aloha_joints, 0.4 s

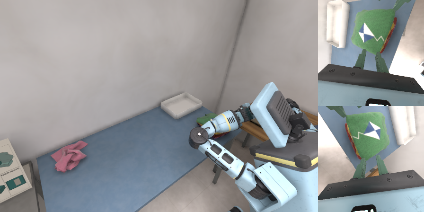R joints 132 33 -71 123 73 -93 -5, 508 -76 179, 56 20 -80, 82 -3 57, 30. L joints 135 27 -74 122 71 -99 10, 494 53 177, 59 -11 -80, -80 -17 -57, 28. Torso joints 273. Base. Camera -63 850 911, 73 -37 -57, -44 -90 2
[2.364, 0.463, -1.297, 2.137, 1.245, -1.722, 0.178, 0.26, 2.310, 0.584, -1.239, 2.139, 1.273, -1.620, -0.091, 0.28, 0.273, 0.000, 0.000, 0.000]

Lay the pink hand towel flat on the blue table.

[2.365, 0.464, -1.236, 1.879, 1.400, -1.700, -0.067, 0.26, 2.336, 0.519, -1.205, 1.839, 1.438, -1.648, -0.313, 0.28, 0.273, 0.000, 0.000, 0.000]
